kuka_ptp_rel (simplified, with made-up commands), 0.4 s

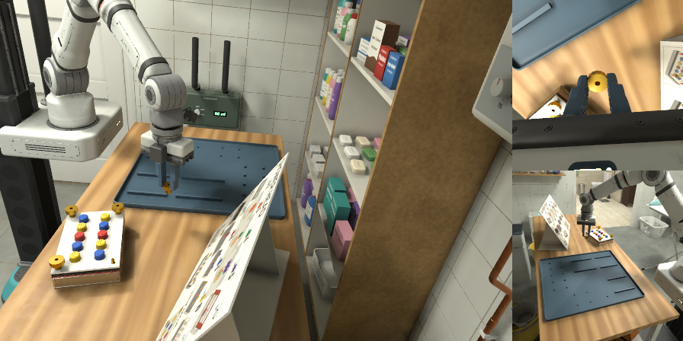R joints 47 37 85 0 58 -114, 477 -442 122, 0 0 -100, 92 -38 0, 23. Torso joints 485. Base. Camera 643 -1196 614, 4 86 -50, 99 1 10

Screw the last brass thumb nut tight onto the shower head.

PTP_REL {A1 7.12, A2 6.88, A3 -13.29, A4 -0.14, A5 6.67, A6 -25.34}
GRIP(18.5)
